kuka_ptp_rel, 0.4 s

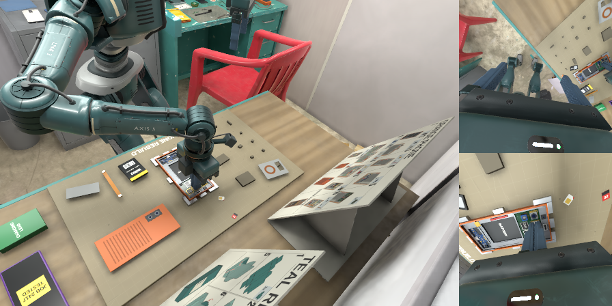R joints 58 74 -68 100 80 -83 -30, 418 -414 27, 0 0 -100, 82 -57 0, 0. L joints 111 6 -86 83 -70 98 -101, 413 -47 274, 0 0 -100, 0 -100 0, 110. Torso joints 405. Base. Camera 543 -834 614, -9 69 -72, 96 25 12

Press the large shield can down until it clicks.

R: PTP_REL {A1 1.42, A2 1.68, A3 1.47, A4 6.22, A5 1.22, A6 -3.34, A7 0.33}
R: GRIP(23.4)
L: PTP_REL {A1 0.04, A2 0.26, A3 0.06, A4 0.46, A5 0.02, A6 -0.08, A7 0.21}
